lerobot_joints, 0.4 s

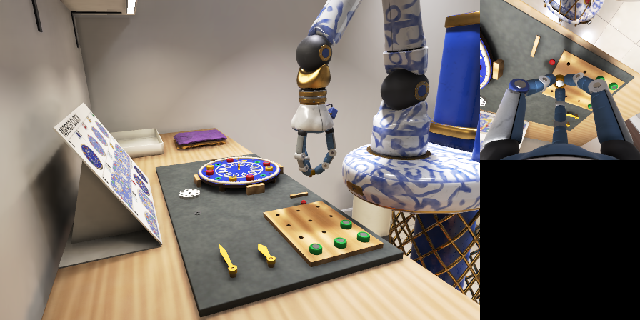R joints -3 8 6 134 0 37 -78, 366 52 937, 1 1 -100, 5 100 1, 15, tips 0 -17 146, 13 8 146, -12 8 146. Torso joints 532. Base. Camera 741 656 1176, -30 -91 -29, -94 33 -4
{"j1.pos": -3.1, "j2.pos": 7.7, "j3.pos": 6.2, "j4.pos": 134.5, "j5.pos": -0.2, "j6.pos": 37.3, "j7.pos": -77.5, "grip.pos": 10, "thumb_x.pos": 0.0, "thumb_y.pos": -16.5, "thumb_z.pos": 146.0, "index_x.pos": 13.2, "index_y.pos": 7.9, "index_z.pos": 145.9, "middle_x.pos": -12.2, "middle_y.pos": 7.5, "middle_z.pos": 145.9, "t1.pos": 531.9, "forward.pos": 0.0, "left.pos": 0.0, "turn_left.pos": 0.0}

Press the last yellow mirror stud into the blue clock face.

{"j1.pos": 9.2, "j2.pos": 9.6, "j3.pos": -0.4, "j4.pos": 131.8, "j5.pos": 0.4, "j6.pos": 38.4, "j7.pos": -96.3, "grip.pos": 0, "thumb_x.pos": 0.0, "thumb_y.pos": 1.8, "thumb_z.pos": 136.6, "index_x.pos": -9.1, "index_y.pos": -5.5, "index_z.pos": 131.4, "middle_x.pos": 8.2, "middle_y.pos": -4.9, "middle_z.pos": 131.5, "t1.pos": 531.9, "forward.pos": -0.1, "left.pos": -0.2, "turn_left.pos": 0.0}
